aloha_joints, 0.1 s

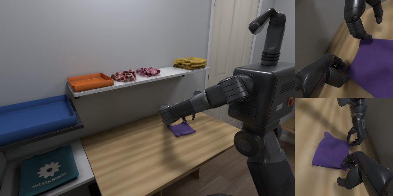R joints 51 20 -64 69 68 -62 -22, 503 -53 837, -16 -11 -98, 47 87 -17, 44, tips 15 18 124, 21 76 125, 4 76 125, -13 77 121, -28 79 109. L joints 55 25 -78 62 66 -35 -7, 576 109 807, 3 2 -100, -74 68 -1, 15, tips 15 -32 124, 21 -62 125, 4 -62 125, -13 -63 122, -27 -64 109. Torso joints 390. Base. Camera -360 841 1493, 81 -47 -35, -52 -85 -5
[0.966, 0.443, -1.360, 1.085, 1.151, -0.612, -0.125, 0.16, 0.015, -0.032, 0.124, 0.021, -0.062, 0.125, 0.004, -0.062, 0.125, -0.013, -0.063, 0.122, -0.027, -0.064, 0.109, 0.898, 0.350, -1.125, 1.198, 1.181, -1.074, -0.383, 0.45, 0.015, 0.018, 0.124, 0.021, 0.076, 0.125, 0.004, 0.076, 0.125, -0.013, 0.077, 0.121, -0.028, 0.079, 0.109, 0.390, 0.000, 0.000, 0.000]

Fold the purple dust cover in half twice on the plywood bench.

[0.979, 0.460, -1.354, 1.122, 1.140, -0.636, -0.102, 0.17, 0.015, -0.031, 0.124, 0.021, -0.062, 0.125, 0.004, -0.062, 0.125, -0.013, -0.063, 0.122, -0.028, -0.065, 0.109, 0.898, 0.349, -1.126, 1.198, 1.180, -1.073, -0.383, 0.45, 0.015, 0.018, 0.124, 0.021, 0.076, 0.125, 0.004, 0.076, 0.125, -0.013, 0.077, 0.121, -0.028, 0.079, 0.109, 0.390, 0.000, 0.000, 0.000]
